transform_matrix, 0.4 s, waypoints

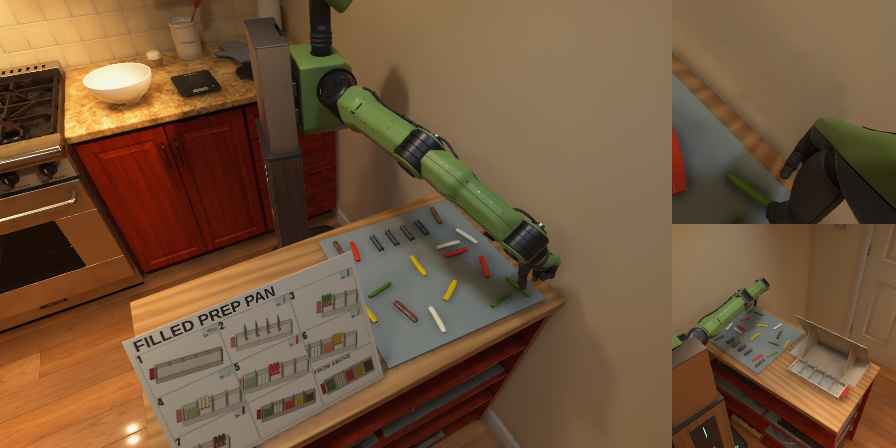R 373 -721 56, 3 -11 -99, 96 28 0, 16, tips 15 25 124, 15 69 126, 6 43 74, -10 40 66. Base. Camera -241 -1158 830, 19 69 -69, 96 -28 -1
matrix: -0.276 0.961 0.033 0.373 0.955 0.278 -0.107 -0.721 -0.112 0.002 -0.994 0.056; gripper: 0.016; thumb: 0.015 0.025 0.124; index: 0.015 0.069 0.126; middle: 0.006 0.043 0.074; ring: -0.010 0.040 0.066
base: 0.000 0.000 0.000

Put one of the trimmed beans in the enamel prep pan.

matrix: -0.277 0.960 0.032 0.373 0.955 0.279 -0.104 -0.722 -0.109 0.002 -0.994 0.023; index: 0.015 0.070 0.126; ring: -0.010 0.040 0.065
